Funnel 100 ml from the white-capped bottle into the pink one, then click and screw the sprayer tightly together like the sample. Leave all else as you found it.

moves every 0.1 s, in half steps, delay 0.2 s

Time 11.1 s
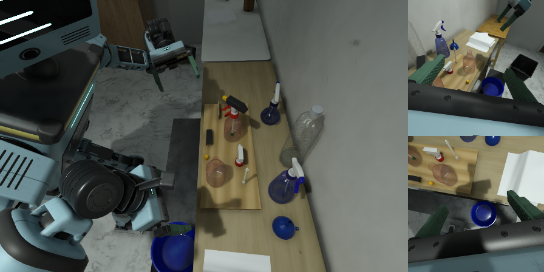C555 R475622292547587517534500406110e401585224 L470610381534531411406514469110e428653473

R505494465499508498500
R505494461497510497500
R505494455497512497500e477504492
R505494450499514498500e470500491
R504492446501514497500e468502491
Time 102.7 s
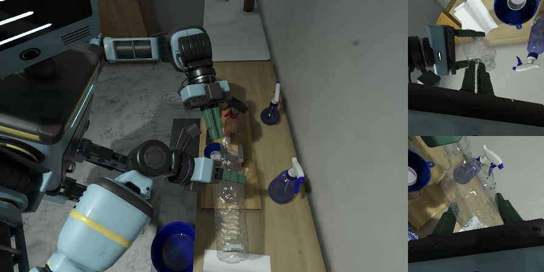C555 R507623307579561507560428464068e425590236 L497606325521559422586527544013e461611432

hold
L497502499499498503500
L497500499491478530500
L500500500480454562500
L500500500476442579500
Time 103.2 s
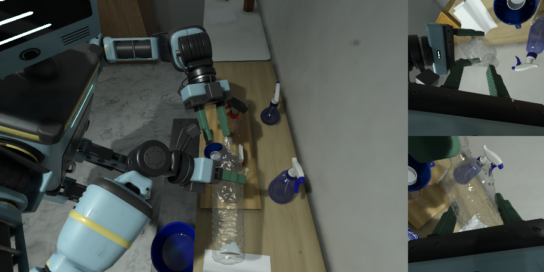C555 R507623307579561508560428465067e424590236 L497606325522559422585528545042e461611432

L500502500475440582500
L500502500476438583500
L500500500475438582500
L500498500475438582500
L500500500476440579500
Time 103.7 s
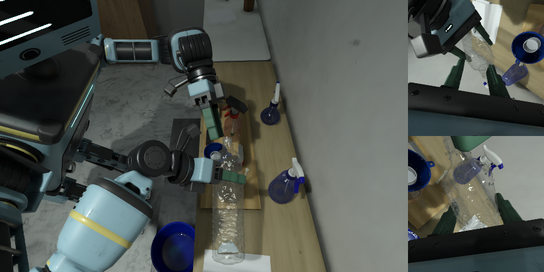C555 R507623307579561508560428465067e424590236 L497606325521559422519576562042e461613430

L500502500485462552500
L500502500493484520500
hold
L500498500500500500460
L500500500500502500460
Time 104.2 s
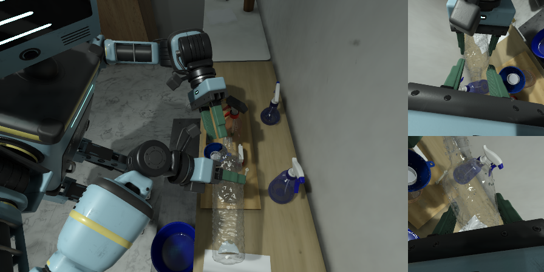C555 R507623307579561508560428465067e425590236 L497606325522558422453576544042e460615429

L500500500500500500465
hold
hold
hold
hold
